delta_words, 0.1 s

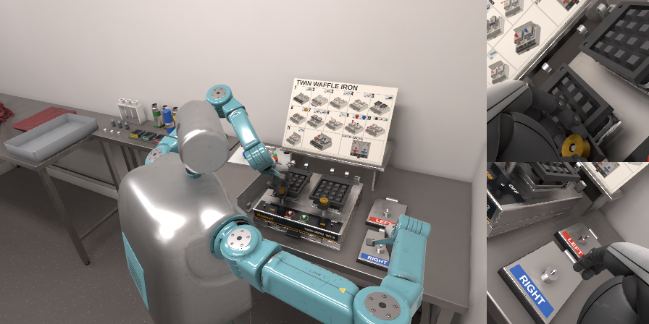R 357 796 688, 1 100 0, 29 0 96, 96, tips 15 -24 117, 21 117 118, 4 117 118. L 68 761 988, 0 100 0, -55 0 -83, 15, tips 14 -32 123, 30 -60 124, 5 -63 124. Base. Camera 909, -5 54 84, 100 9 0

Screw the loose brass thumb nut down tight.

R right 0t499501500i500500500m500501500 L right 3 up 1 away 1 cw 10 close 13t507472488i491514494m500512495 B500500500
